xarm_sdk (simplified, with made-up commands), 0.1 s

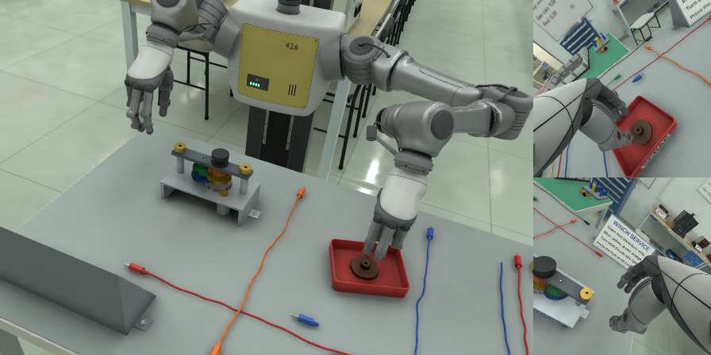R 576 -142 166, 0 0 -100, 99 -10 0, 54, tips 13 16 134, 26 85 135, 6 86 136, -11 43 71. L 670 344 80, 0 0 -100, -100 10 0, 30, tips 15 -27 134, 26 -73 136, 7 -73 135, -11 -44 67. Camera 1286 244 648, -78 -15 -61, -27 96 11
right.set_servo_cartesian([575.5, -142.0, 166.4, 179.9, -0.1, 84.2])
right.set_gripper_position(439)
right.move_thumb(12.9, 15.7, 133.8)
right.move_index(25.7, 85.2, 135.5)
right.move_middle(6.4, 85.7, 135.6)
right.move_ring(-10.7, 43.5, 71.1)
left.set_servo_cartesian([669.9, 344.0, 79.8, 180.0, 0.0, -95.6])
left.set_gripper_position(246)
left.move_thumb(14.6, -26.5, 134.3)
left.move_index(25.7, -73.0, 135.8)
left.move_middle(6.8, -72.5, 135.4)
left.move_ring(-10.7, -44.5, 67.0)

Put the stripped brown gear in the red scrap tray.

right.set_servo_cartesian([575.5, -142.1, 166.5, 180.0, -0.1, 84.2])
right.set_gripper_position(443)
right.move_thumb(12.6, 15.0, 133.8)
right.move_index(25.6, 85.0, 135.5)
right.move_middle(6.3, 85.1, 135.6)
right.move_ring(-10.7, 43.6, 70.9)
left.set_servo_cartesian([670.1, 342.9, 122.6, 179.9, 0.0, -95.6])
left.set_gripper_position(364)
left.move_thumb(13.1, -19.7, 134.3)
left.move_index(25.7, -81.0, 135.8)
left.move_middle(6.8, -80.5, 135.4)
left.move_ring(-10.7, -43.5, 71.0)
